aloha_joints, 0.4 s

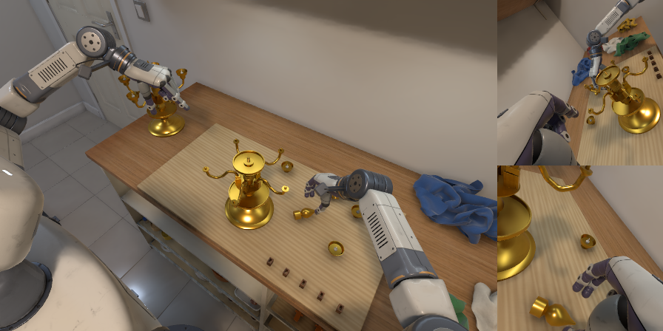R joints 84 46 -90 83 107 -52 -14, 613 -167 938, -16 14 -98, 67 74 0, 45, tips 14 17 124, 24 77 126, 7 77 125, -10 40 66, -21 39 59. L joints 93 71 -68 103 125 -68 -33, 498 250 1166, 12 -26 -96, -38 88 -28, 64, tips 15 8 124, 15 -99 126, 6 -43 74, -10 -40 66, -22 -39 59. Torso joints 674. Base. Camera 131 -288 1603, 54 40 -74, 59 -81 -1
[1.630, 1.246, -1.187, 1.796, 2.186, -1.194, -0.570, 0.67, 0.015, 0.008, 0.124, 0.015, -0.099, 0.126, 0.006, -0.043, 0.074, -0.010, -0.040, 0.066, -0.022, -0.039, 0.059, 1.471, 0.811, -1.565, 1.457, 1.868, -0.908, -0.252, 0.47, 0.014, 0.017, 0.124, 0.024, 0.077, 0.126, 0.007, 0.077, 0.125, -0.010, 0.040, 0.066, -0.021, 0.039, 0.059, 0.674, 0.000, 0.000, 0.000]

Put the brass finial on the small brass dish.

[1.630, 1.246, -1.188, 1.797, 2.185, -1.193, -0.569, 0.67, 0.015, 0.008, 0.124, 0.015, -0.101, 0.125, 0.006, -0.043, 0.074, -0.010, -0.040, 0.066, -0.021, -0.039, 0.059, 1.467, 0.816, -1.571, 1.483, 1.851, -0.893, -0.230, 0.40, 0.015, 0.022, 0.124, 0.024, 0.072, 0.126, 0.007, 0.072, 0.125, -0.010, 0.040, 0.065, -0.021, 0.039, 0.059, 0.674, 0.000, 0.000, 0.000]
